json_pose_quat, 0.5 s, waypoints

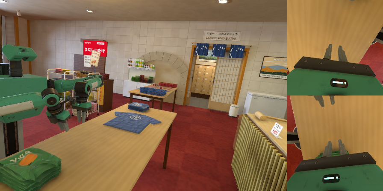R 617 -84 203, -4 40 -91, 100 8 -1, 23. L 604 51 205, 0 0 -100, -100 -7 0, 21. Base. Camera 1302 -667 593, -37 91 -20, 91 40 10
{"right": {"position": [0.617, -0.084, 0.203], "rotation": [0.154, -0.665, -0.718, -0.138], "gripper": 0.023}, "left": {"position": [0.604, 0.051, 0.205], "rotation": [0.001, -0.733, 0.680, 0.001], "gripper": 0.021}, "base": [0.000, 0.000, 0.000]}

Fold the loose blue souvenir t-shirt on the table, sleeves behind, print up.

{"left": {"position": [0.604, 0.050, 0.205]}, "base": [0.000, 0.152, 0.011]}
